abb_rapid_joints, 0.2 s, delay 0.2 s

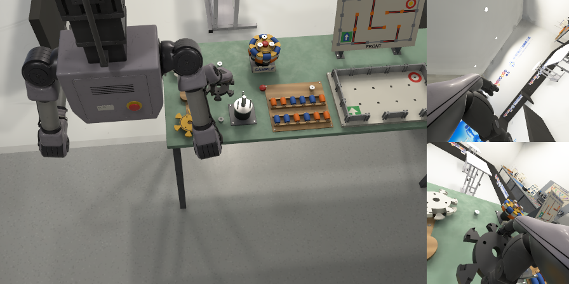R joints -30 9 122 -19 -66 49, 301 -364 958, 0 0 -100, 78 -63 0, 84, tips 15 -1 125, 25 99 126, 5 97 125, -12 43 55, -28 40 51. L joints -18 8 125 159 25 -167, 484 216 1095, 71 25 -65, -69 12 -71, 96, tips 15 12 123, 26 -105 124, 5 -106 125, -16 -106 122, -40 -102 103. Torso joints 632. Base. Camera -929 -199 2556, 51 -6 -86, -10 -100 1
T_ROB_R: MoveAbsJ [-29.7,9.2,122.0,-19.0,-65.9,49.0], vmax, fine, tool0;
T_ROB_R: g_MoveTo 84.2;
T_ROB_R: Set_thumb [14.9,-1.4,124.8];
T_ROB_R: Set_index [25.2,98.6,126.4];
T_ROB_R: Set_middle [5.0,97.0,125.3];
T_ROB_R: Set_ring [-11.8,42.7,55.3];
T_ROB_R: Set_little [-27.7,40.2,51.0];
T_ROB_L: MoveAbsJ [-18.0,8.1,125.2,158.9,25.4,-167.3], vmax, fine, tool0;
T_ROB_L: g_MoveTo 96.0;
T_ROB_L: Set_thumb [15.0,12.0,123.1];
T_ROB_L: Set_index [25.9,-105.4,124.4];
T_ROB_L: Set_middle [5.0,-106.2,125.3];
T_ROB_L: Set_ring [-16.1,-106.3,121.7];
T_ROB_L: Set_little [-39.7,-102.0,103.2];
Set_torso [631.9];
Set_base [0.0,0.0,0.0];

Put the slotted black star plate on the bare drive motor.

T_ROB_R: MoveAbsJ [-29.4,12.5,121.8,-22.7,-75.9,66.9], vmax, fine, tool0;
T_ROB_R: g_MoveTo 69.2;
T_ROB_R: Set_thumb [16.1,24.6,125.3];
T_ROB_R: Set_index [24.6,88.8,128.3];
T_ROB_R: Set_middle [5.0,81.4,124.7];
T_ROB_R: Set_ring [-11.7,42.7,55.2];
T_ROB_R: Set_little [-27.3,39.5,51.7];
T_ROB_L: MoveAbsJ [-18.0,8.0,125.2,158.8,25.3,-167.3], vmax, fine, tool0;
